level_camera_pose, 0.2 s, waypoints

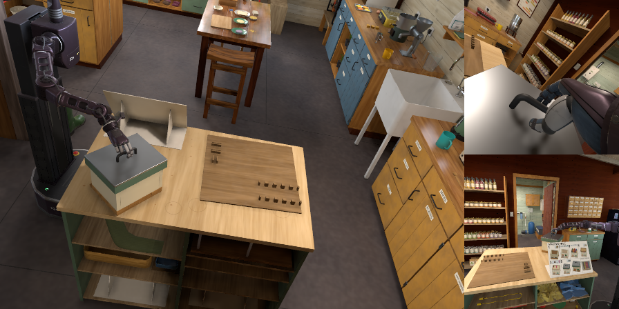R -267 1095 1169, 29 94 -17, 61 -32 -73, 30, tips 12 18 104, 20 61 105, 5 60 105, -8 34 53, -18 33 49. Base. Camera 1327, 11 65 75, 99 -17 0
R433774542529594483561468427030t500500500i500500500m500500500r500500500l500500500 B500500500

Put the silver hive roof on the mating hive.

R433772542529594483561468427030r500500501
